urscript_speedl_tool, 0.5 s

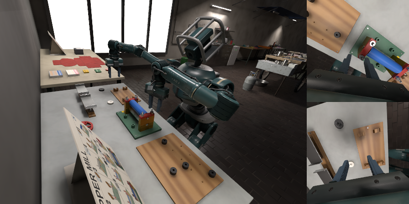R -243 363 1010, 0 100 1, 83 0 55, 55. L 46 377 633, -1 100 0, -80 0 60, 39. Base. Camera 522, 5 48 88, 99 -11 0

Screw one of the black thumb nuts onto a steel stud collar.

speedl(in_tool([0.000, 0.000, 0.000, 0.00, 0.00, 0.00]), a=5) # right
rq_move(127) # right
speedl(in_tool([0.044, -0.125, 0.086, 0.00, 0.00, 0.00]), a=5) # left
rq_move(164) # left
set_base([0.000, 0.000, 0.000])
